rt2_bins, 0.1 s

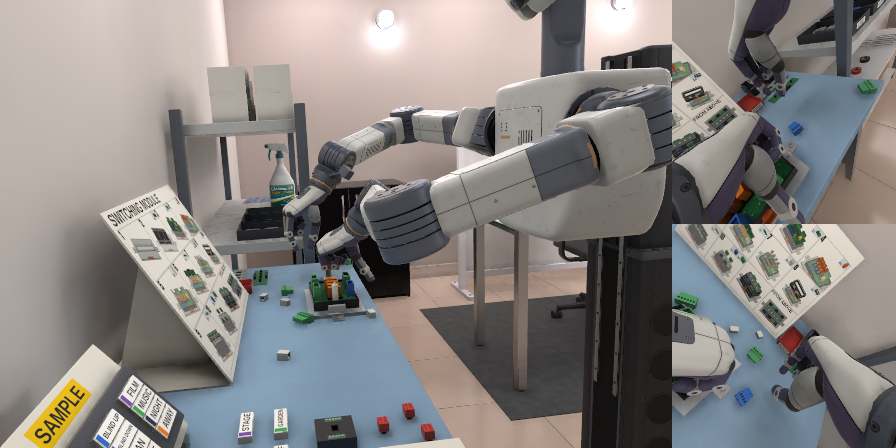R 516 -296 99, 0 0 -100, 97 25 0, 9, tips 15 30 124, 15 64 125, 6 44 74, -10 40 66, -21 39 60. L 441 -222 42, -6 -27 -96, -86 50 -8, 49, tips 7 29 113, 20 -33 76, 7 -35 79, -9 -33 67, -20 -34 60. Base. Camera 560 860 351, -11 -98 -18, -99 12 -6

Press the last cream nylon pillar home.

0 128 128 128 128 128 128 231 128 128 128 128 128 128 128 128 128 128 128 128 128 128 128 128 129 125 128 128 128 125 128 128 128 128 128 128 128 128 128 128 128 128 128 128 128 128 128 128
